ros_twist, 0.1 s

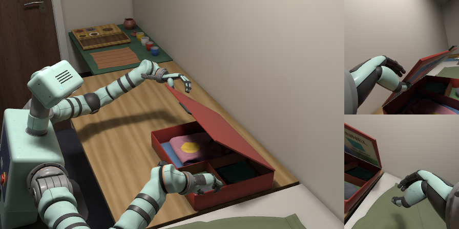R 543 -360 981, 35 31 -89, 93 -21 30, 26, tips 13 20 104, 18 58 106, 4 59 105. L 694 187 1017, 9 -81 -58, -76 32 -57, 25, tips 13 -21 104, 18 -58 105, 3 -59 105. Base. Camera 60 -1314 1882, 31 80 -51, 93 -38 -2

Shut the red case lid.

right_twist: {linear: {x: 0.000, y: 0.000, z: 0.000}, angular: {x: 0.00, y: 0.00, z: 0.00}}
right_gripper: {position: 0.026}
right_thumb: {thumb_x: 0.000, thumb_y: 0.000, thumb_z: 0.000}
right_index: {index_x: 0.000, index_y: 0.000, index_z: 0.000}
right_middle: {middle_x: 0.000, middle_y: 0.000, middle_z: 0.000}
left_twist: {linear: {x: -0.052, y: -0.001, z: -0.054}, angular: {x: 0.28, y: -0.25, z: -0.11}}
left_gripper: {position: 0.024}
left_thumb: {thumb_x: 0.000, thumb_y: 0.000, thumb_z: 0.000}
left_index: {index_x: 0.000, index_y: 0.000, index_z: 0.000}
left_middle: {middle_x: 0.000, middle_y: 0.000, middle_z: 0.000}
cmd_vel: {linear: {x: 0.000, y: 0.000}, angular: {z: 0.00}}
